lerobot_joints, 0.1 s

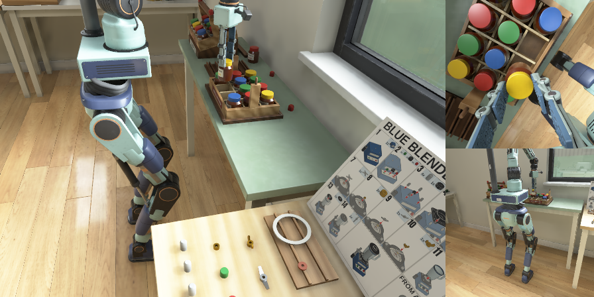R joints -33 17 -47 131 18 39 19, 372 -58 965, 0 -1 -100, -72 -70 1, 43. Torso joints 382. Base. Camera 53 -1123 1395, 23 76 -60, 96 -26 4
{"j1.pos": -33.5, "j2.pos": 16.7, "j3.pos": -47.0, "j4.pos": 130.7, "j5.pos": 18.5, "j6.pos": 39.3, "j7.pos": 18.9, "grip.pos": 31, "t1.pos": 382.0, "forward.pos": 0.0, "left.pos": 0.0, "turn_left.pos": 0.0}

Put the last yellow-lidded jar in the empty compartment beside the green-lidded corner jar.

{"j1.pos": -33.4, "j2.pos": 16.7, "j3.pos": -46.9, "j4.pos": 130.8, "j5.pos": 18.6, "j6.pos": 39.2, "j7.pos": 18.7, "grip.pos": 22, "t1.pos": 382.1, "forward.pos": -0.1, "left.pos": 0.0, "turn_left.pos": 0.0}
